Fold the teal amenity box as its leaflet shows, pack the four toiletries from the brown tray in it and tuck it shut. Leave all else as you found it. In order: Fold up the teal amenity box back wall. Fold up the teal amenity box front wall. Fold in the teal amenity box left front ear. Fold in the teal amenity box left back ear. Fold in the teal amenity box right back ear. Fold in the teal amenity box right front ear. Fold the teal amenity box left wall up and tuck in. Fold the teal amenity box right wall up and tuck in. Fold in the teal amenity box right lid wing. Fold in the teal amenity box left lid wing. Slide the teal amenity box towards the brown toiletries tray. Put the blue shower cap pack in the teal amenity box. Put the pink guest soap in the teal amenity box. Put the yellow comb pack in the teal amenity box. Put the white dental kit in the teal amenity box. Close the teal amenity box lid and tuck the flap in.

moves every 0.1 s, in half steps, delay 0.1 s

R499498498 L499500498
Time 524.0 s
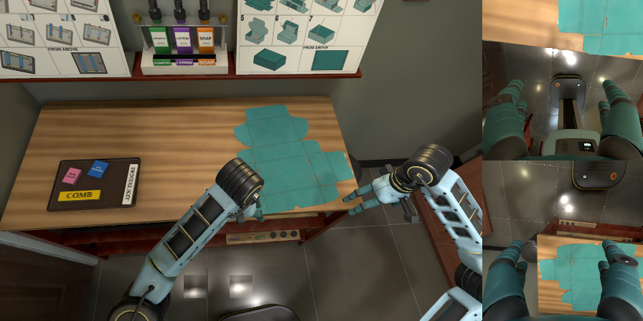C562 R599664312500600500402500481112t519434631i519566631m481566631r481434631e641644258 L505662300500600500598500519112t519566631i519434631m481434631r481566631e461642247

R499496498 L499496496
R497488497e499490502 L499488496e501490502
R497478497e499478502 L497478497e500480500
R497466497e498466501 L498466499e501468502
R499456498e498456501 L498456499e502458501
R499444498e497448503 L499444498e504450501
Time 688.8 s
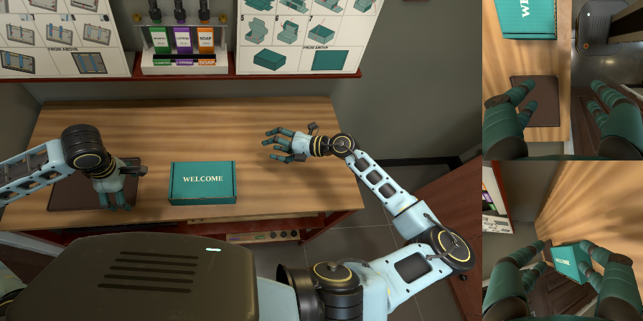C562 R534672360422553532549585480050t518467631i519533631m481533631r481467631e608633273 L431665317500600500505500400080t518548631i519452631m481452631r481548631e367623277

hold
hold
hold
hold
hold
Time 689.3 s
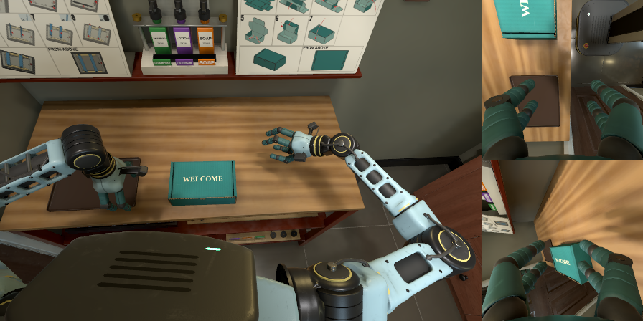C562 R534672360421553532549585480050t518467631i519533631m481533631r481467631e608633273 L431665317500600500505500400080t518548631i519452631m481452631r481548631e367623277

hold
hold
hold
hold
hold
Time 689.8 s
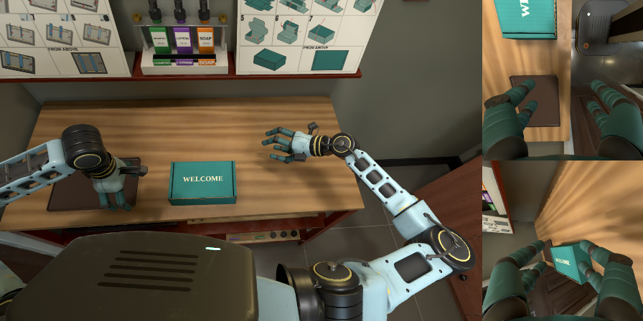C562 R534672360421553532549585480050t518467631i519533631m481533631r481467631e608633273 L431665317500600500505500400080t518548631i519452631m481452631r481548631e367623277

done
